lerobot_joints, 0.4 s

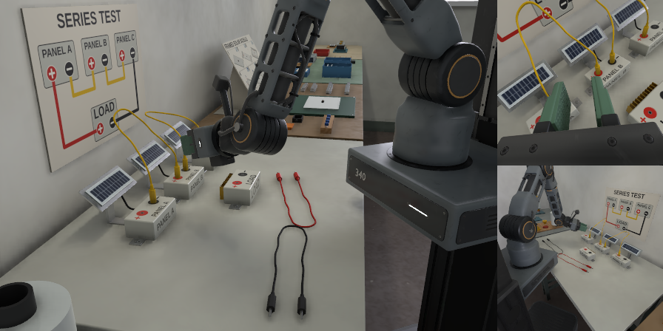R joints -1 36 123 -103 65 -18, 493 -155 158, 36 -87 -33, -93 -37 -5, 30. Torso joints 527. Base. Camera 677 650 427, -32 -88 -36, -94 35 -1
{"j1.pos": -1.4, "j2.pos": 36.1, "j3.pos": 123.3, "j4.pos": -102.9, "j5.pos": 64.8, "j6.pos": -18.4, "grip.pos": 32, "t1.pos": 526.6, "forward.pos": 0.0, "left.pos": 0.0, "turn_left.pos": 0.0}

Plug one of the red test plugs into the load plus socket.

{"j1.pos": 7.4, "j2.pos": 31.2, "j3.pos": 136.6, "j4.pos": -102.1, "j5.pos": 62.4, "j6.pos": -8.3, "grip.pos": 32, "t1.pos": 526.6, "forward.pos": 0.0, "left.pos": 0.0, "turn_left.pos": 0.0}
